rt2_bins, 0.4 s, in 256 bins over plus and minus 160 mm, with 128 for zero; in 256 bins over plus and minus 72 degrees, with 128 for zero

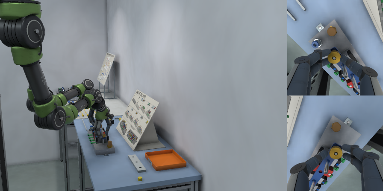R 430 188 892, 0 -1 -100, -80 -60 0, 33, tips 0 -26 145, 12 24 146, -12 25 147. L 430 406 891, 0 1 -100, 74 -67 -1, 19, tips 0 18 144, 12 -18 146, -12 -17 146. Base. Camera 167 -1431 1453, 29 94 -21, 96 -29 0

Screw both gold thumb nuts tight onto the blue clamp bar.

0 128 129 128 128 128 129 189 128 128 128 128 128 128 128 128 128 127 128 128 128 129 109 247 128 129 129 128 128 128 128 128 128 128 128 128
